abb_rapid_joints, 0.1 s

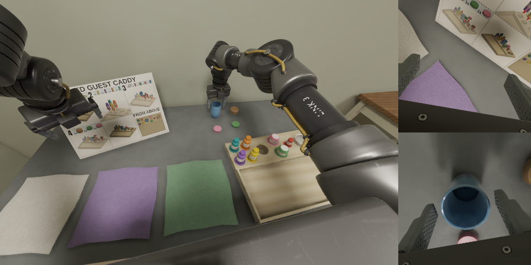R joints 100 6 -129 41 -66 31 -51, 717 -232 83, 10 0 -99, 2 -100 0, 75. L joints 142 27 -125 131 -75 7 -142, 482 285 264, 40 28 -87, 57 -82 0, 110. Torso joints 662. Base. Head -11 49. Camera 127 -16 555, 65 -13 -75, -20 -98 0
T_ROB_R: MoveAbsJ [100.4,6.4,-129.1,41.0,-65.9,31.3,-51.4], vmax, fine, tool0;
T_ROB_R: g_MoveTo 74.7;
T_ROB_L: MoveAbsJ [142.1,26.7,-124.7,131.3,-74.5,7.4,-142.0], vmax, fine, tool0;
T_ROB_L: g_MoveTo 110.0;
Set_torso [661.9];
Set_base [0.0,0.0,0.0];
Set_head [-11.5,48.7];

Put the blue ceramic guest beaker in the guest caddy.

T_ROB_R: MoveAbsJ [98.4,6.0,-129.6,39.2,-64.3,31.3,-51.6], vmax, fine, tool0;
Set_base [0.1,0.0,0.0];
